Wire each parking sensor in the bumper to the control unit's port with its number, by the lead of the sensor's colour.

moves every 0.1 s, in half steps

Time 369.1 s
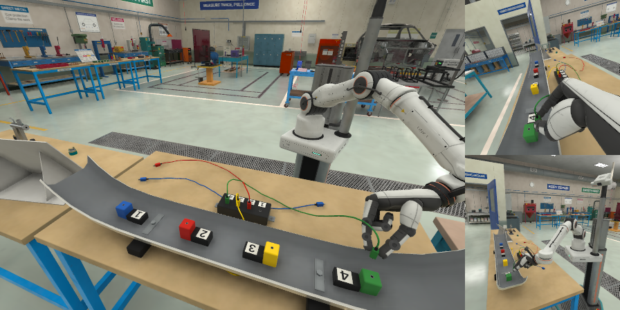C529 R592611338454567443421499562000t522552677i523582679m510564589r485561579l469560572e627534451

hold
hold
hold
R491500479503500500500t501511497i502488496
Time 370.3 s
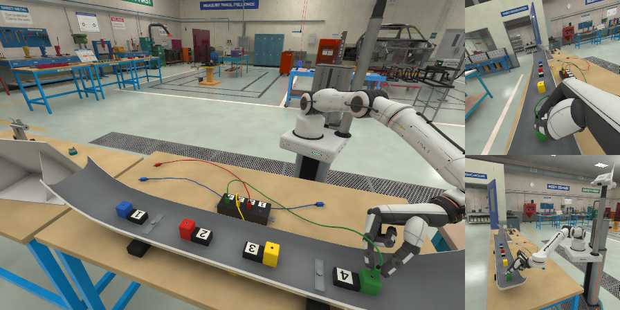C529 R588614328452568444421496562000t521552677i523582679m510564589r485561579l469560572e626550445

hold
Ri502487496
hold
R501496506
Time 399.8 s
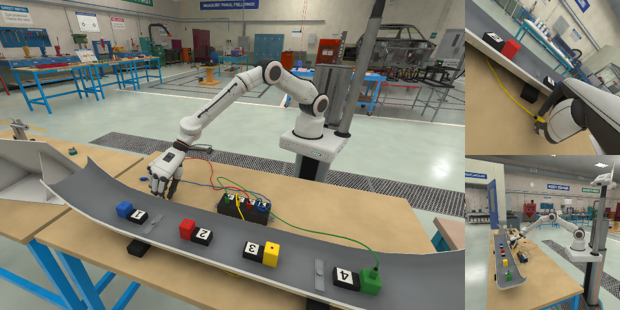C529 R438638414481598494454485412004t520549676i522586678m509562606r486557594l469556584e540529493

R512504504522494531500t500495501
R510504503519494525500
R509504501515496520500
R508502503513496519500t501496501
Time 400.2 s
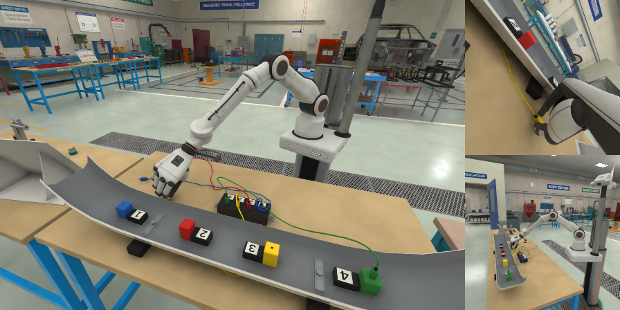C529 R439639416461592506460489409006t520546677i522586678m509562606r486557594l469556584e545524490

R506502502511496515500
R504500501507498510500t502498501
R505502503504500508500
R504502505504500505500
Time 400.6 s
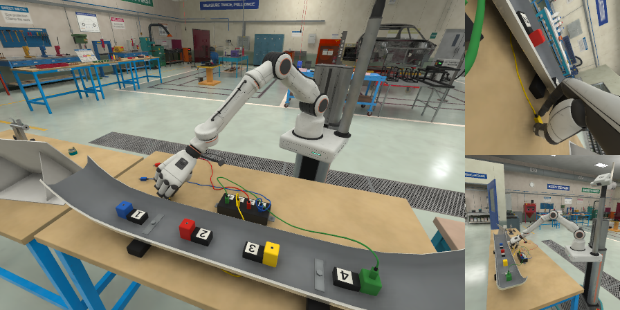C529 R439639416454588512463493408007t520546677i522586678m509562606r486557594l469556584e547523488

Rt502499500
hold
R502500501499500502500t502499500
hold
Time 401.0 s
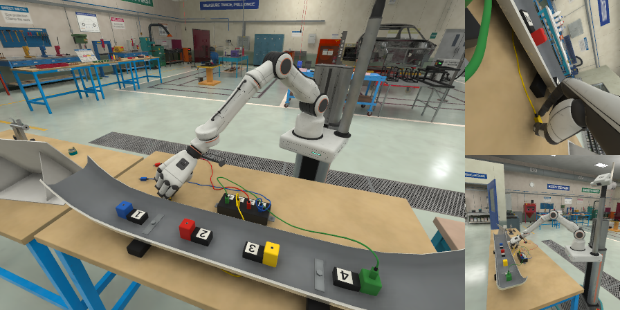C529 R439639417453587513463494407006t521547677i522586678m509562606r486557594l469556584e547522488

hold
Rt503499501
R502500501500500500500
R503500502505506503500
R505504503514512508500t503499500
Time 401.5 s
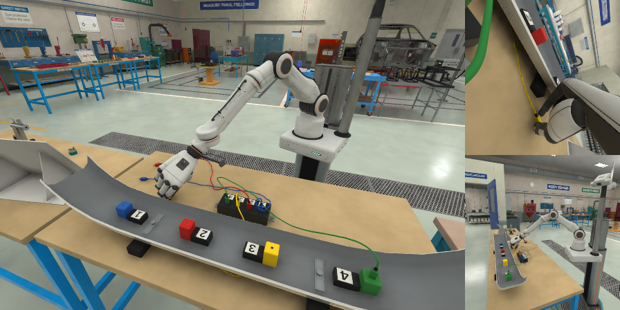C529 R439639417452586515461495408005t521547677i522586678m509562606r486557594l469556584e548522487

R509504504519514511500
R509504504517514514500
R508502503513514516500
R507502505510512517500
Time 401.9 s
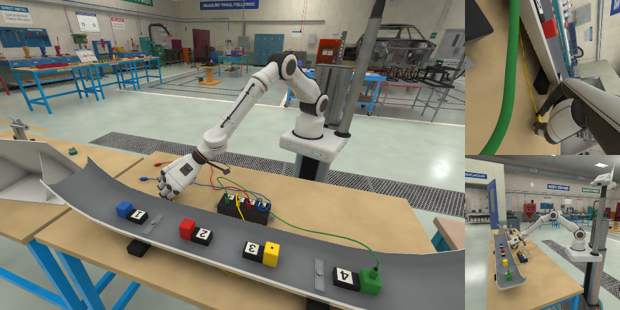C529 R440639418446579530452501412006t523547677i522586678m509562606r486557594l469556584e551523482

R507502505508510516500t501499500
R507502505507506515500t500499500
R505502503505504511500
R502502501
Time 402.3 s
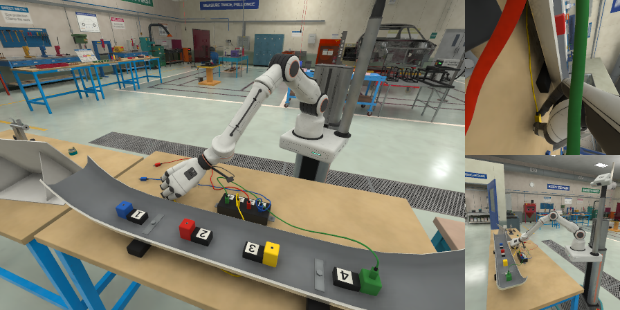C529 R441640420441571537448500415006t522547677i522586678m509562606r486557594l469556584e553524479

R500502500
hold
Rt500500501
hold
hold
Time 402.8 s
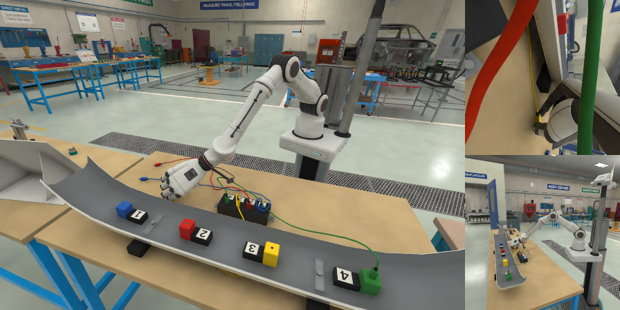C529 R441640420440571537447500415006t521546677i522585678m509562606r486557594l469556584e553524479

R500500497500508500500t500501500
R500500490500520500500
R501502488500524500500t500501499i499501500
R503502492500520500500t501501499
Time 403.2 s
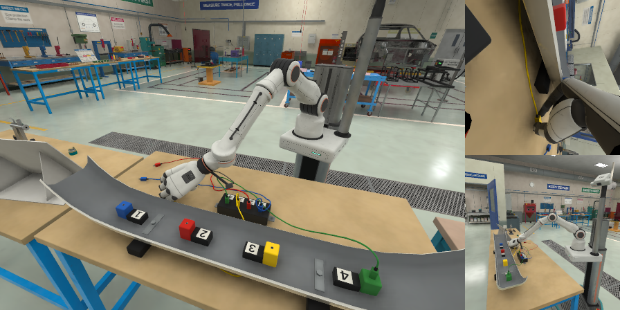C529 R441640418446571545436500423005t521547677i522585678m509562606r486557594l469556584e553528476

R503502495500510500500
R501504498
Ri499502500
hold
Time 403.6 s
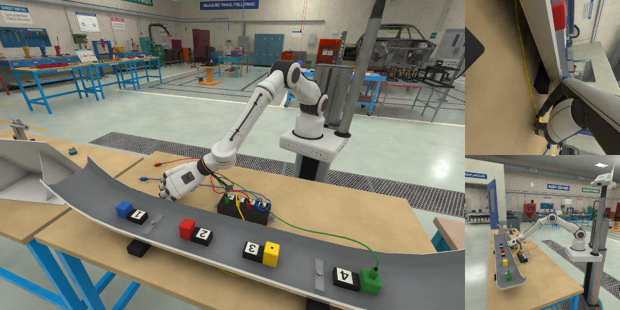C529 R441640418446571546435500424005t521547676i522585678m509562606r486557594l469556584e553529474

R503504500
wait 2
R503504500501502498500t500504500i500497500
hold
Rt500504500i500496500
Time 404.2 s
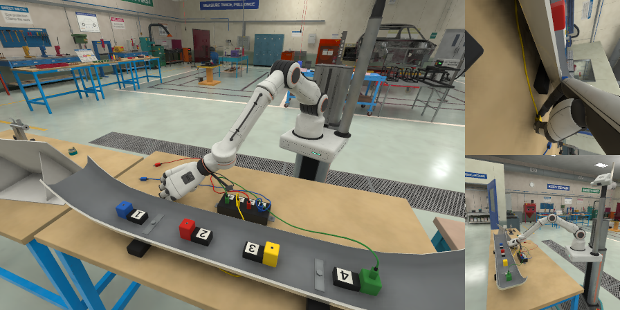C529 R441640418447571546434500425002t521550677i522584678m509562606r486557594l469556584e553529474

Rt501501500i501495500
Rt501504499i501495499m500500499
Rt501511497i502489496m500500496r500501496l501500497
Rt502518494i503483493m500499495r500500496l501501496
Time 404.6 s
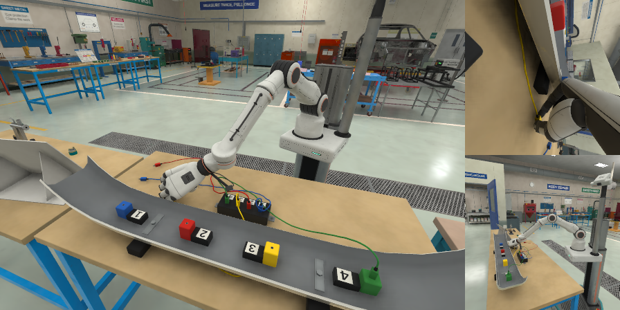C529 R441640418447571546434499425000t521552676i522582678m509562603r486558591l470556582e553529474

Rt502518494i503482493m500500495r500500496
Rt502518494i503482494m500500495r500500496l501501497
Rm500500496r500500496l501501497
Rm500500496r500501496l501501497
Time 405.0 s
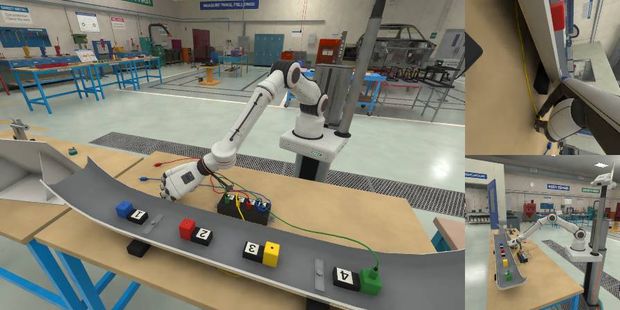C529 R441640418447571546434499425000t521552676i523582678m509562597r486557586l470557578e553529474

Rt503518494m500500496r500501496l500501497
hold
R506488499500502500500m500500496r500501496l500501497
R508462496
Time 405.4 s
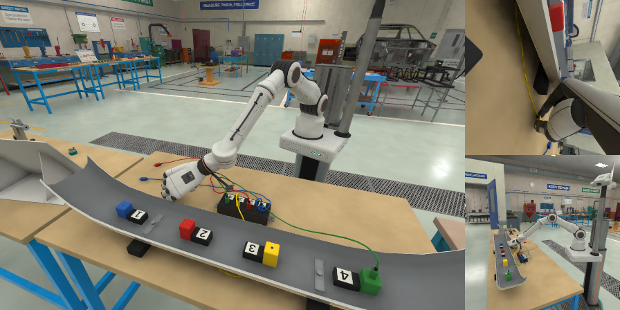C529 R442639417447571546434499425000t521552676i523581678m509563593r486559582l469559574e553529474

R515434482492506501500t503515495i503485495m500501496r499501497l500501497
R525422464480514503500t503517494i503484494m500501497r499502498
R533432453473520503500t503518494i503483494
R532442447470522504500r500502499
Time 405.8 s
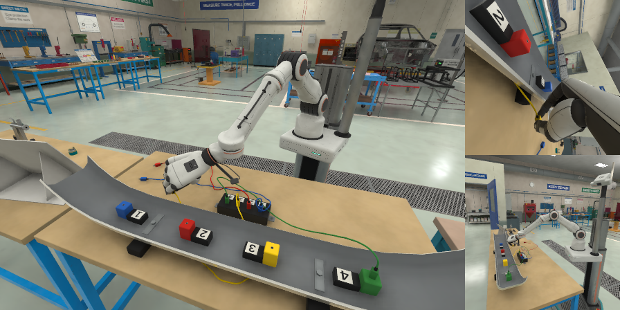C529 R448624408450577539426486434000t521552676i524581678m509564589r486560580l469560572e559522475

R532448447470522504500
R532454451470522504500
R535456451469522505500
R537460451469520502500
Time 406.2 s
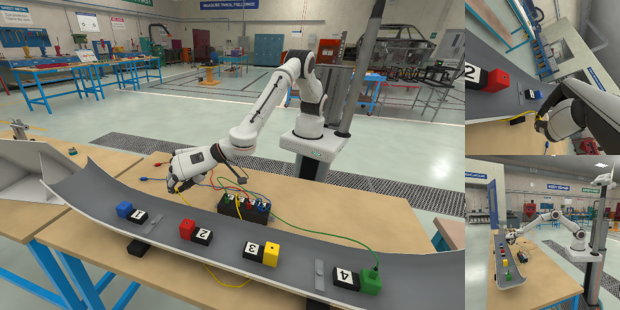C529 R455615396454584528417470452000t521552676i524581678m509564589r486561579l469560572e565520472

R543464452469520502500
R546466456470522501500
R551468455470522501500
R553470456470520501500
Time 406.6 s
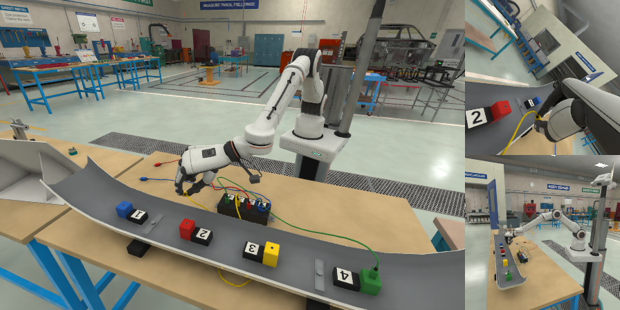C529 R466608385457589514412461474000t521552676i524581678m509564589r486561579l469560572e570518469

R559474458470520501500
R560476459470520501500t505518494
R561480462470520501500
R563482463470520501500
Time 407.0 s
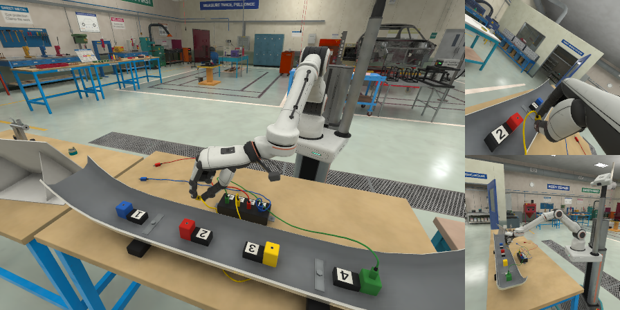C529 R479603376457590499410457498000t521552676i524581678m509564589r486561579l469560572e577517467

R567484464470522498500
R569486465470522498500
R570488466471520499500
R571492469471520499500
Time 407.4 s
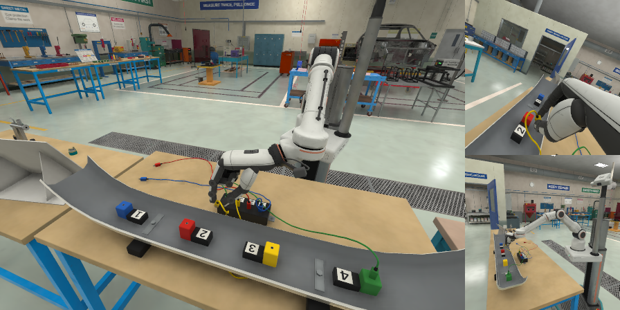C529 R495600367456589485411460523000t521552676i524581678m509564589r486561579l469560572e584517464

R575496470468522500500
R576500473471522499500
R578504477471520499500
R580510481471520499500
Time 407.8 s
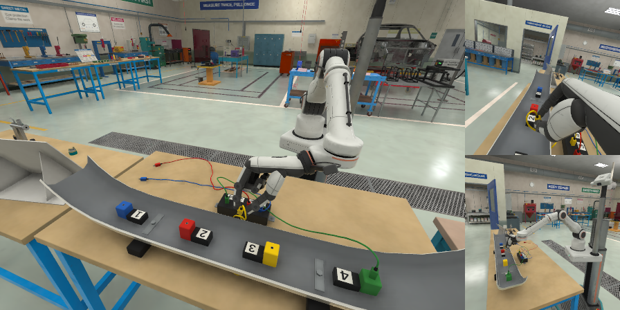C529 R512600360453583472417468546000t521552676i524581678m509564589r486561579l469560572e592518460

R584516486470522498500
R586520490470524498500
R583526490471524499500
R575532487474522499500
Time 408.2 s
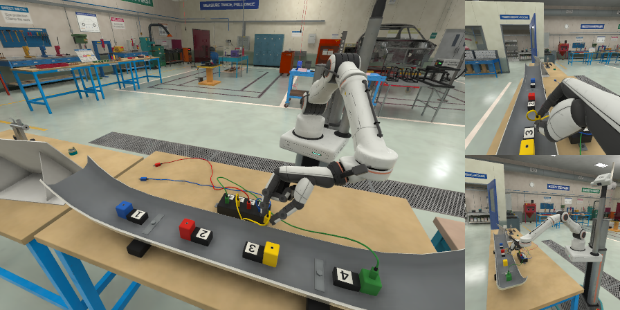C529 R530605357447576462427482566000t521552676i524581678m509564589r486561579l469560572e600521457

R555534488478518499500
R527528492486514500500
R508518496493508500500
R501508498
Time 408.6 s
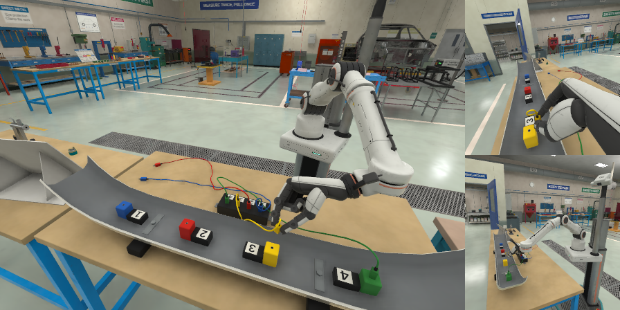C529 R536610355443572460434488574000t522552676i524581678m509564589r486561579l469560572e603528452

Rt505516495i501486495
R500498503498498499500t504510497i500492497m500500499
Rt504508498i500494498
hold
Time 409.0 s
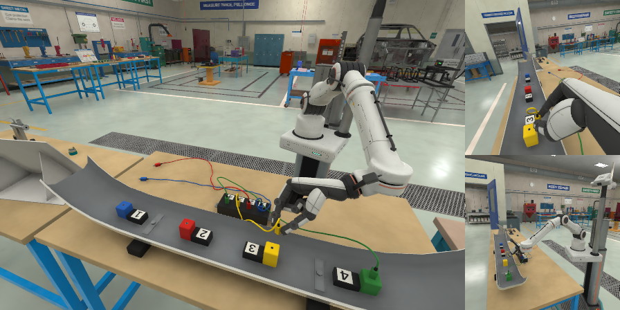C529 R536611355443572459433489573000t523552676i522582678m509564589r486561579l469560572e603528452

Rt502508498
Rt501508498
hold
R497496505
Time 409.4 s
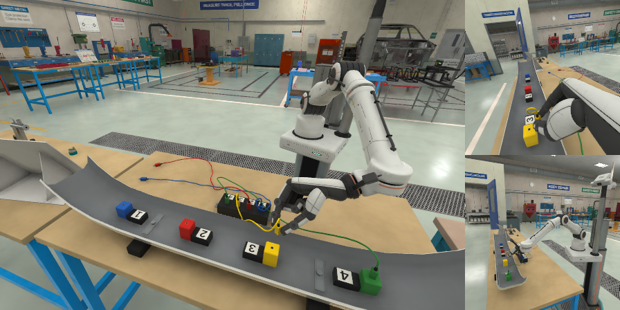C529 R536611355444572460433489573001t524551677i522582678m509564589r486561579l469560572e603528452

hold
hold
Rt500509497i501493498
hold
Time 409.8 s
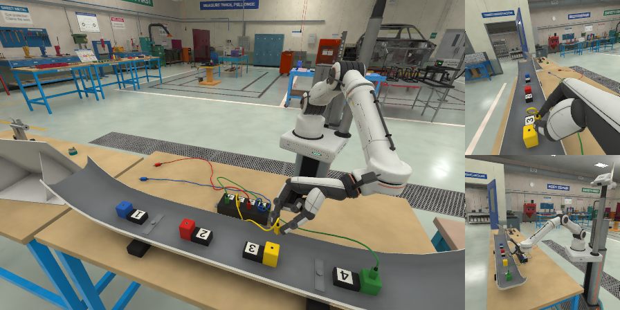C529 R536610355444572460433489573000t523552676i522582678m509564589r486561579l469560572e603527452

R497498500t500510497i501491497
R488502482504502501500
R480506466509502501500t501510497i501490497
R480512466509500501500
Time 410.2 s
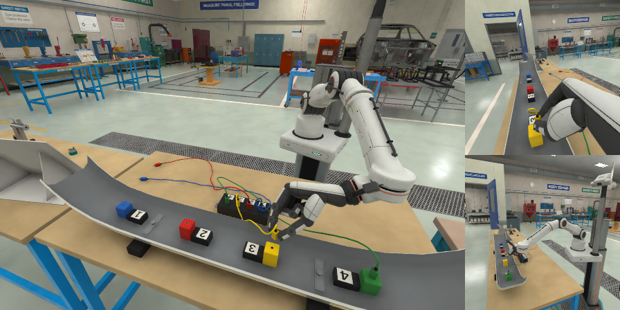C529 R533612350443574464434485573000t522552676i522582678m509564589r486561579l469560572e602534449

R486510478t502513496i502488496
R493506490500498503500t502515495i503485495
R497504498t501513496i502487496
Rt501511497i501490497
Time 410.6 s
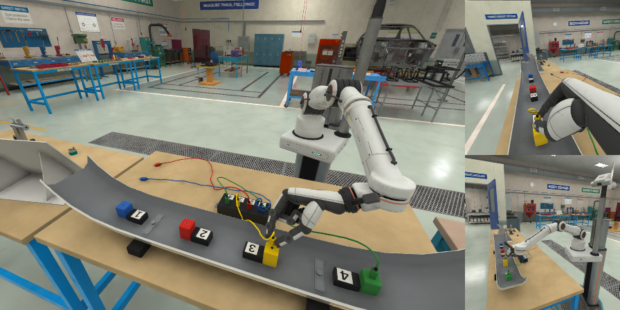C529 R531614347442573464434483573000t522552676i523582678m509564588r486561579l469560572e601541446

Rt501510497
R500498503
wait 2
R502498501
R502500501
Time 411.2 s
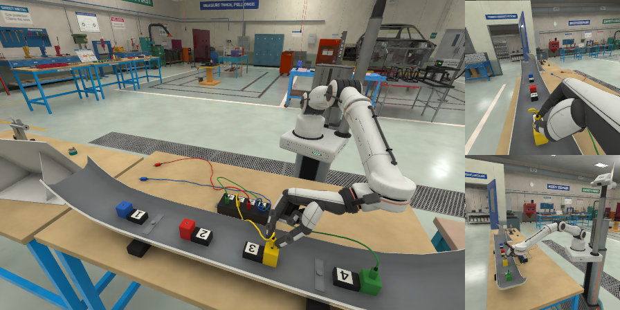C529 R531614347442573464433483573000t522552676i522582678m509564588r486561579l469560572e601541446

R502504501
R500506503
R500510503
R500514503
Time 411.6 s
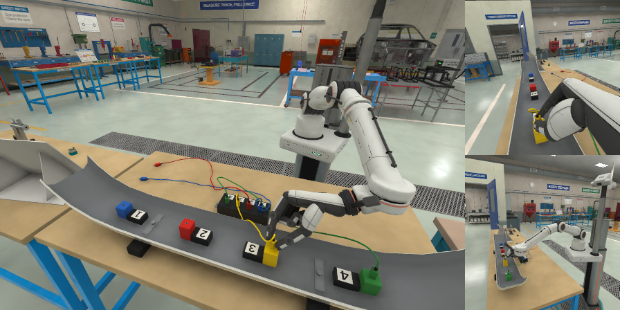C529 R532616347442573464433483573000t522552676i522582678m509564588r486561579l469560572e601542446

R500516503t501511496i502489496
R498516503t500513496i502486496
R498520503t500515495i503484494
R498522503t499517494i503481493
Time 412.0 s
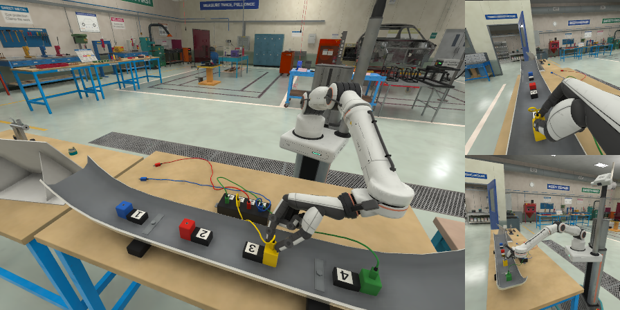C529 R532618347442573464434483573000t524554676i523583678m509564588r486561579l469560572e601544445

R498524503t500518494i504478492
R498528503t499520493i504476491
R496528502t500520493
R496524502t499520493
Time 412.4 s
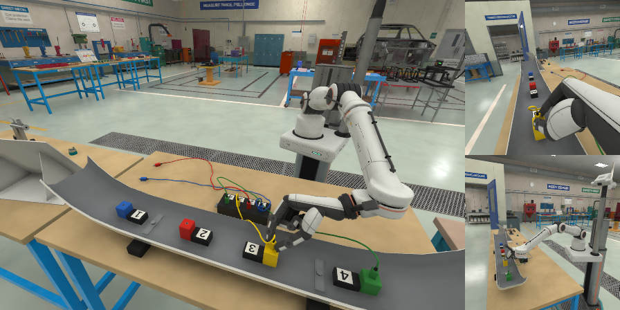C529 R532619347442572463434484573000t525555675i523584678m509564588r486561579l469560572e602544445

R496508502
R495494504
R496492502
hold
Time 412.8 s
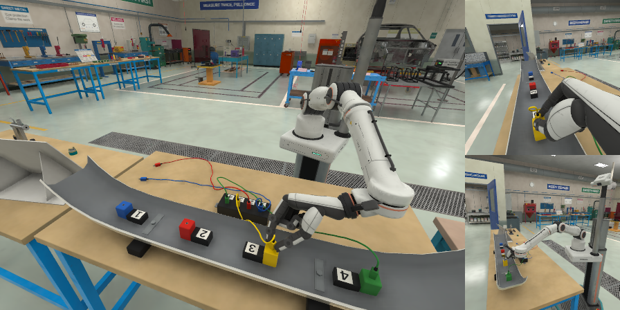C529 R532618347442573464433483573000t524554676i523583678m509564588r486561579l469560572e601544445

R498494503
hold
hold
R498496503
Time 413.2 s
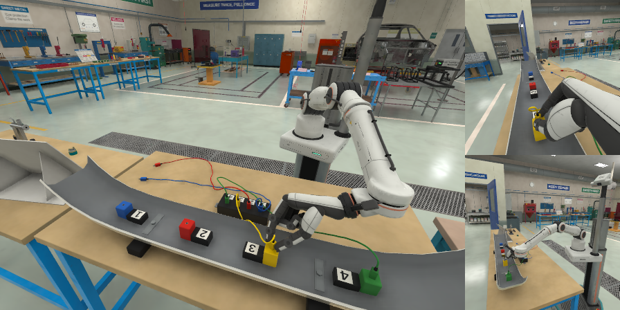C529 R532618347442573464433483573000t524554676i523583678m509564588r486561579l469560572e601543445

R498498503
hold
hold
R498496503
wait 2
R498498503t501511496i502488496
R499500504t500501500i500500501
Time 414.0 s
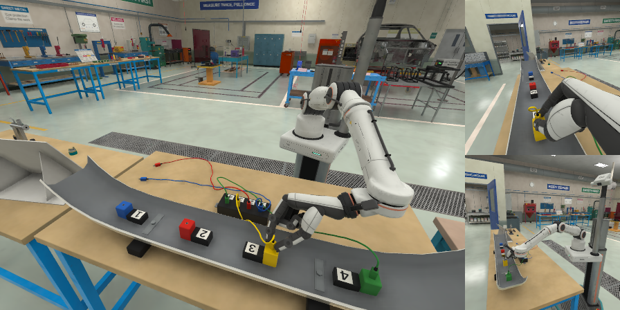C529 R532618347442573464433484573000t524554676i523583678m509564588r486561579l469560572e601543445

Rt500499500i500501500
R502496504t500498500i500501499
R514478512t500498500i500501499
R529454521
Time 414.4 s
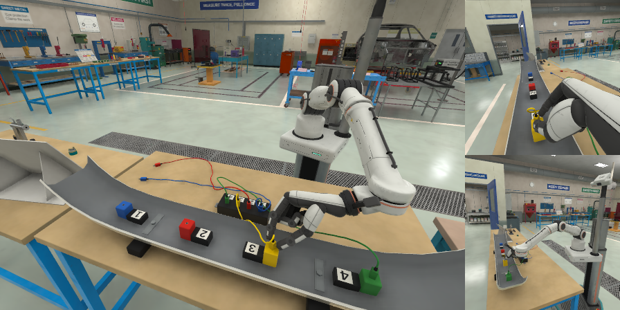C529 R534615348442573464433483573002t524551676i523586678m509564588r486561579l469560572e602541446

R541432529503498500500
R541424536508494499500t499498500m500499506r500498505l501498505
R514432549516486499500t498497500l500498504
R483448562523478499500m500499510r500498509l501497508
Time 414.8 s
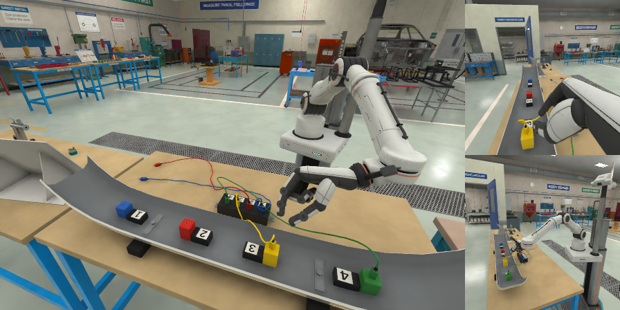C529 R539601357445576465428478565004t523549676i523586678m509563594r486559584l469558576e605524454

R459464564527474497500t498498501m500499506r500498507l500499505
R455472561527474497500r500500505l500500504
R452480557527474497500m499500503r500500503l500500502
R452482554525474496500r500500503l501500502
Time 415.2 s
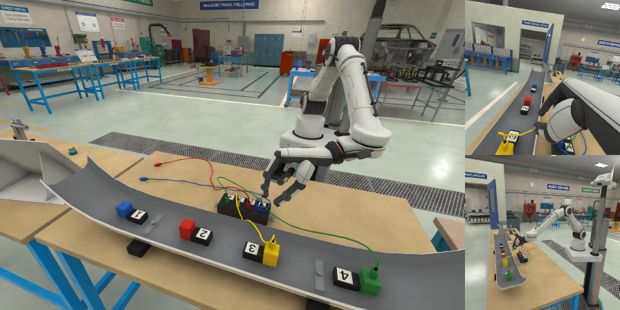C529 R529596369454584471415469543006t522547677i523586678m509562600r486558591l469556582e601508468

R448484556524474497500m500500503l501500502
R447484558524472497500m500500503r500499502l501500502
R447488558522472496500m500500503l500499502
R445488561522472496500m500500503l500499501
